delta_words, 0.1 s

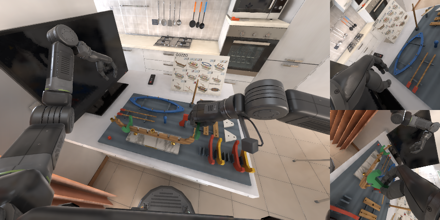R 132 355 255, 8 95 30, -97 0 26, 6, tips 15 35 124, 23 56 125, 6 56 125, -10 42 56, -22 42 51. L -297 312 541, 0 100 0, -67 0 -75, 25, tips 15 -27 124, 24 -67 125, 6 -67 125, -10 -40 66, -22 -39 60. Base. Head 3 47. Camera 1480, 0 73 68, 100 0 0

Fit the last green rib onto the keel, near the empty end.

R left 39 down 40 away 24 tipaway 0 close 6t501508498i499495498m500496498r500499501l500500500 L left 1 open 1t500501501i500500500m500500500r499500500l500500500 E500500
